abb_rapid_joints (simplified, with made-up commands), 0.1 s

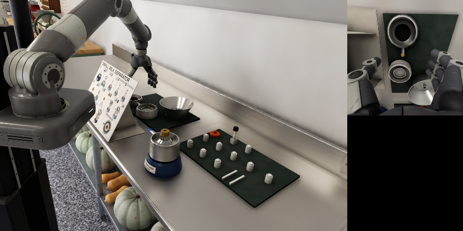R joints -73 56 9 65 -25 67 22, 205 698 147, -2 5 -100, 76 65 1, 128, tips 0 -77 176, 30 74 178, 0 75 178, -30 74 178. Torso joints 915. Base. Camera 489 -637 620, -6 90 -44, 99 9 6
MoveAbsJ [-73.0,55.7,8.6,64.8,-24.7,67.5,22.0], v10, fine, tool0;
g_MoveTo 127.9;
Set_thumb [0.0,-76.6,175.9];
Set_index [30.3,73.8,178.3];
Set_middle [0.0,74.6,177.9];
Set_ring [-30.3,74.4,178.2];
Set_torso [914.5];
Set_base [0.0,0.0,0.0];

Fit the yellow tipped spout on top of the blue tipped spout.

MoveAbsJ [-78.1,62.1,7.3,54.4,-27.4,73.6,22.6], v500, fine, tool0;
g_MoveTo 128.1;
Set_thumb [0.0,-76.4,175.9];
Set_index [30.3,74.2,178.2];
Set_ring [-30.3,74.2,178.1];
Set_base [-0.1,0.0,0.0];
